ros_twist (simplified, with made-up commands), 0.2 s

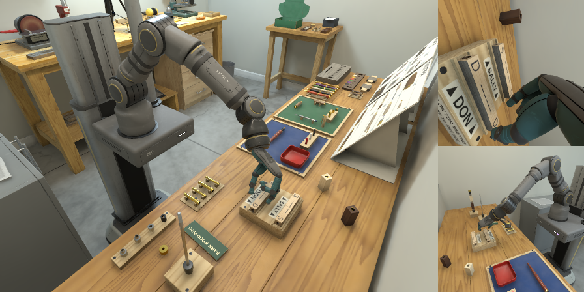R 611 -19 74, 1 -59 -81, 100 1 1, 23, tips 12 15 106, 13 65 107, 4 36 69. Base. Camera 807 -415 552, -51 61 -60, 77 63 -1

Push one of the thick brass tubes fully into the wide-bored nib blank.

twist: {linear: {x: 0.000, y: 0.000, z: 0.000}, angular: {x: 0.00, y: 0.00, z: 0.00}}
gripper: {position: 0.074}
thumb: {thumb_x: 0.004, thumb_y: -0.086, thumb_z: -0.014}
index: {index_x: 0.015, index_y: 0.072, index_z: -0.013}
middle: {middle_x: -0.003, middle_y: 0.198, middle_z: 0.123}
cmd_vel: {linear: {x: 0.000, y: 0.000}, angular: {z: 0.00}}
